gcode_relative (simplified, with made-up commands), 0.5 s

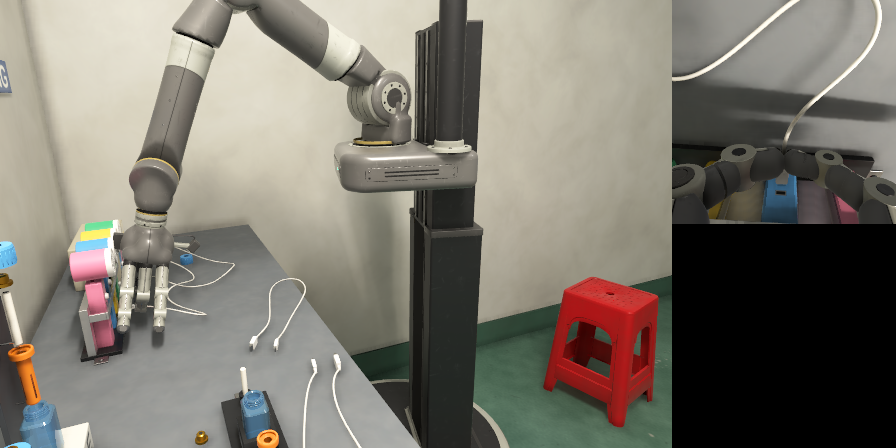R 597 198 43, 24 7 -97, -32 95 -1, 0, tips 0 -12 158, 30 126 155, 0 9 161, -30 126 156. Base. Camera 234 1105 462, -6 -96 -28, -100 7 -4

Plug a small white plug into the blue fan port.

G91 G1 X9.5 Y2.8 Z-0.8 A-0.3 B-0.3 C0.0 S0.5
